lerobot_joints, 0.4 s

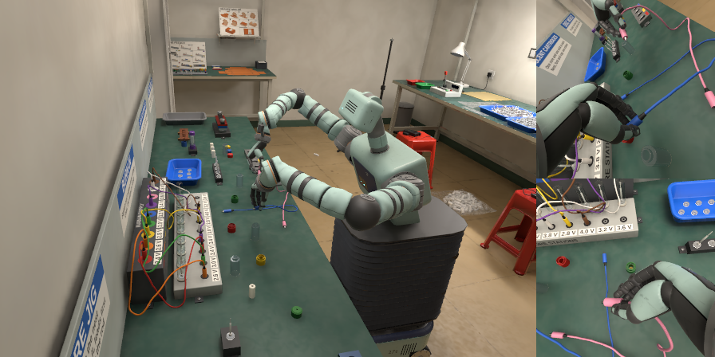R joints 136 78 -100 111 128 -66 123, 563 -115 145, -19 71 -68, 72 -37 -59, 5, tips 12 29 104, 20 47 106, 6 47 105. L joints 112 66 -74 97 129 -67 2, 600 89 111, 1 0 -100, -34 94 0, 7, tips 12 -29 105, 20 -48 106, 5 -49 105. Torso joints 71. Base. Camera 815 1125 747, -20 -87 -45, -98 20 5
{"right_j1.pos": 135.9, "right_j2.pos": 78.2, "right_j3.pos": -100.2, "right_j4.pos": 111.3, "right_j5.pos": 128.5, "right_j6.pos": -66.4, "right_j7.pos": 122.6, "right_grip.pos": 7, "right_thumb_x.pos": 12.5, "right_thumb_y.pos": 29.3, "right_thumb_z.pos": 104.1, "right_index_x.pos": 20.3, "right_index_y.pos": 47.3, "right_index_z.pos": 105.7, "right_middle_x.pos": 5.9, "right_middle_y.pos": 47.2, "right_middle_z.pos": 105.2, "left_j1.pos": 111.8, "left_j2.pos": 66.5, "left_j3.pos": -73.5, "left_j4.pos": 97.4, "left_j5.pos": 128.6, "left_j6.pos": -66.8, "left_j7.pos": 1.7, "left_grip.pos": 9, "left_thumb_x.pos": 12.2, "left_thumb_y.pos": -29.0, "left_thumb_z.pos": 104.7, "left_index_x.pos": 19.7, "left_index_y.pos": -48.3, "left_index_z.pos": 105.7, "left_middle_x.pos": 4.7, "left_middle_y.pos": -48.9, "left_middle_z.pos": 105.0, "t1.pos": 70.9, "forward.pos": 0.0, "left.pos": 0.0, "turn_left.pos": 0.0}

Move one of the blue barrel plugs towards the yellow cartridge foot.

{"right_j1.pos": 135.9, "right_j2.pos": 78.1, "right_j3.pos": -100.2, "right_j4.pos": 111.2, "right_j5.pos": 128.4, "right_j6.pos": -66.4, "right_j7.pos": 122.6, "right_grip.pos": 0, "right_thumb_x.pos": 12.5, "right_thumb_y.pos": 40.1, "right_thumb_z.pos": 100.9, "right_index_x.pos": 19.5, "right_index_y.pos": 43.2, "right_index_z.pos": 104.4, "right_middle_x.pos": 5.3, "right_middle_y.pos": 41.3, "right_middle_z.pos": 102.3, "left_j1.pos": 109.0, "left_j2.pos": 79.9, "left_j3.pos": -74.0, "left_j4.pos": 113.1, "left_j5.pos": 122.1, "left_j6.pos": -61.2, "left_j7.pos": 10.8, "left_grip.pos": 0, "left_thumb_x.pos": 14.5, "left_thumb_y.pos": -46.2, "left_thumb_z.pos": 98.8, "left_index_x.pos": 18.1, "left_index_y.pos": -39.2, "left_index_z.pos": 102.5, "left_middle_x.pos": 4.4, "left_middle_y.pos": -41.9, "left_middle_z.pos": 101.9, "t1.pos": 70.9, "forward.pos": 0.2, "left.pos": 0.2, "turn_left.pos": 0.0}
